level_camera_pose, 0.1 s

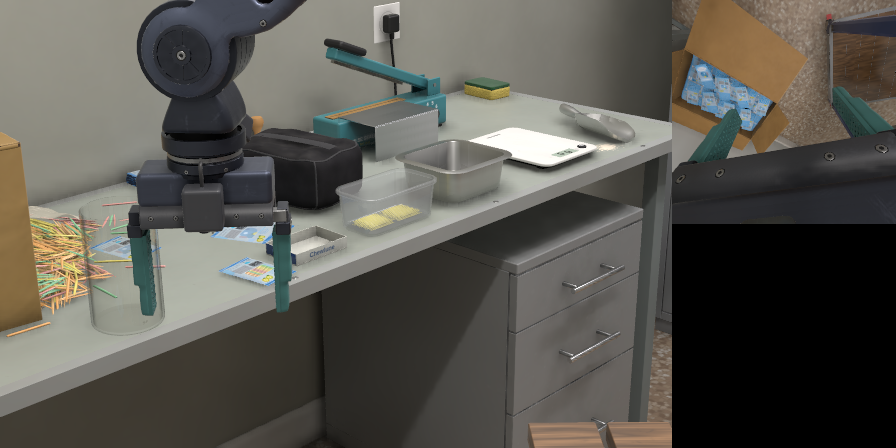R -117 397 896, 0 100 0, 100 0 0, 106. Camera 648, -1 35 94, 100 3 0
R471599474500600500600500500106

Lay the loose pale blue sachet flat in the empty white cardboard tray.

R470603491500600500600500508103
